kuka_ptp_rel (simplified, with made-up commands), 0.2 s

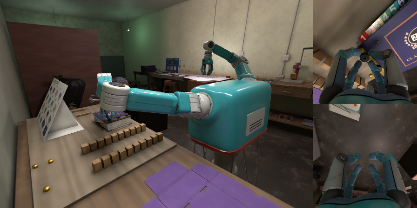R joints 110 76 -61 101 121 -115 86, 389 -292 274, 0 -1 -100, 89 -46 0, 28, tips 0 -21 123, 21 0 123, 0 21 124, -21 0 123. L joints 67 99 -55 97 -76 93 26, 418 516 87, 0 -1 -100, 99 15 0, 26, tips 0 20 123, 20 0 123, 0 -19 122, -20 0 123. Torso joints 328. Base. Camera -369 755 410, 78 -56 -30, -59 -81 -1

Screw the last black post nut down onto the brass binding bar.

R: PTP_REL {A1 0.01, A2 -0.02, A3 -0.01, A4 -0.06, A5 -0.02, A6 -0.02, A7 -0.04}
R: GRIP(28.2)
L: PTP_REL {A1 1.56, A2 0.11, A3 -1.86, A4 0.05, A5 0.13, A6 -0.22, A7 23.60}
L: GRIP(26.5)
